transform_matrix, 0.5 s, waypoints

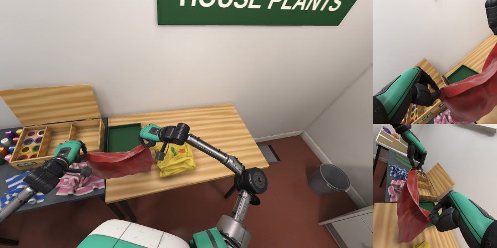R 512 -69 325, 17 20 -96, 62 74 27, 0, tips 16 40 122, 17 54 123, 7 45 63, -10 43 56, -22 41 51. L 515 174 324, 34 -6 -94, -92 16 -35, 0, tips 16 -41 123, 17 -55 124, 7 -45 63, -11 -43 56, -22 -42 51. Base. Camera 86 -74 971, 60 -24 -76, -26 -96 10
right matrix: -0.766 0.618 0.174 0.512 0.642 0.739 0.203 -0.069 -0.003 0.267 -0.964 0.325; gripper: 0.000; thumb: 0.016 0.040 0.122; index: 0.017 0.054 0.123; middle: 0.007 0.045 0.063; ring: -0.010 0.043 0.056; little: -0.022 0.041 0.051
left matrix: -0.165 -0.925 0.343 0.515 -0.986 0.155 -0.056 0.174 -0.001 -0.347 -0.938 0.324; gripper: 0.000; thumb: 0.016 -0.041 0.123; index: 0.017 -0.055 0.124; middle: 0.007 -0.045 0.063; ring: -0.011 -0.043 0.056; little: -0.022 -0.042 0.051
base: 0.000 0.000 0.000

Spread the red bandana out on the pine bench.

right matrix: -0.743 0.628 0.230 0.515 0.669 0.702 0.244 -0.071 -0.008 0.336 -0.942 0.345; thumb: 0.016 0.048 0.119; index: 0.018 0.046 0.120; middle: 0.007 0.044 0.063; ring: -0.010 0.043 0.055; little: -0.021 0.041 0.052
left matrix: -0.172 -0.898 0.406 0.517 -0.985 0.158 -0.067 0.177 -0.004 -0.411 -0.912 0.341; thumb: 0.017 -0.050 0.120; index: 0.018 -0.044 0.120; middle: 0.006 -0.045 0.063; ring: -0.011 -0.043 0.055
